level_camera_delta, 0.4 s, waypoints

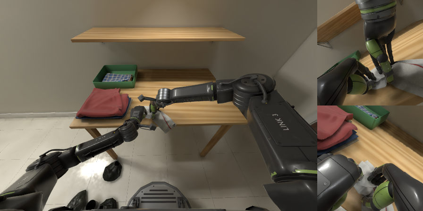R -41 512 424, -18 97 -17, -18 13 97, 42, tips 15 18 125, 21 75 125, 5 75 125, -12 75 121, -27 78 109. L -87 517 421, 15 85 50, 2 50 -87, 0, tips 16 -44 124, 24 -54 127, 3 -45 125, -13 -47 122, -28 -49 110. Base. Head 0 46. Camera 534, 0 72 70, 100 0 0

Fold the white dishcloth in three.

R500503514499505500501t500500500m499502501r499504500 L499499515500500500500t503471485i495518492m502506496r500499500l501500500
